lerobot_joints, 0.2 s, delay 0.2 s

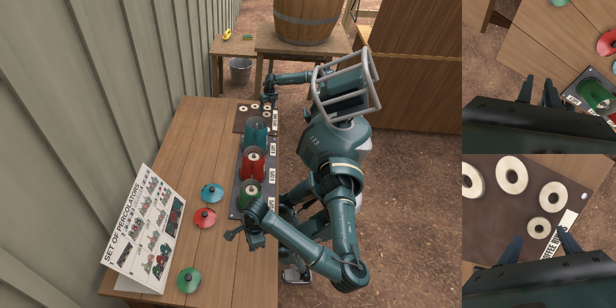R joints 102 104 -114 101 -95 79 -126, 290 -565 50, 0 -1 -100, -83 -56 0, 69. L joints 120 91 -102 116 -82 107 -132, 331 429 223, 1 0 -100, 36 -93 0, 24. Torso joints 370. Base. Camera 347 860 1103, 8 -69 -72, -99 -12 0
{"right_j1.pos": 102.3, "right_j2.pos": 103.9, "right_j3.pos": -113.8, "right_j4.pos": 100.8, "right_j5.pos": -95.5, "right_j6.pos": 79.1, "right_j7.pos": -126.1, "right_grip.pos": 63, "left_j1.pos": 120.3, "left_j2.pos": 91.0, "left_j3.pos": -101.6, "left_j4.pos": 116.3, "left_j5.pos": -82.1, "left_j6.pos": 106.6, "left_j7.pos": -132.3, "left_grip.pos": 21, "t1.pos": 369.8, "forward.pos": 0.0, "left.pos": 0.0, "turn_left.pos": 0.0}

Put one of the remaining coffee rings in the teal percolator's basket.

{"right_j1.pos": 99.7, "right_j2.pos": 102.1, "right_j3.pos": -117.5, "right_j4.pos": 99.3, "right_j5.pos": -95.4, "right_j6.pos": 72.7, "right_j7.pos": -125.7, "right_grip.pos": 63, "left_j1.pos": 120.3, "left_j2.pos": 91.0, "left_j3.pos": -101.6, "left_j4.pos": 116.3, "left_j5.pos": -82.1, "left_j6.pos": 106.6, "left_j7.pos": -132.3, "left_grip.pos": 22, "t1.pos": 369.8, "forward.pos": 0.0, "left.pos": -0.1, "turn_left.pos": 0.0}
